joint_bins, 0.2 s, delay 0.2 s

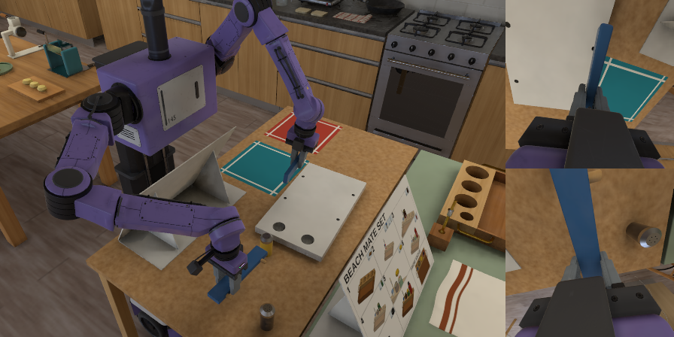R joints 85 59 81 94 -67 -92 -22, 524 -312 893, 0 0 -100, 100 -8 0, 39. L joints 144 -12 4 110 26 -46 -73, 450 177 942, -10 -1 -100, -99 -11 10, 18. Torso joints 784. Base. Camera 907 -772 1724, -44 66 -61, 83 56 0

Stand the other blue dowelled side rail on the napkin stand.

128 129 128 129 128 128 129 79 117 127 127 126 125 139 125 0 128 128 128 128
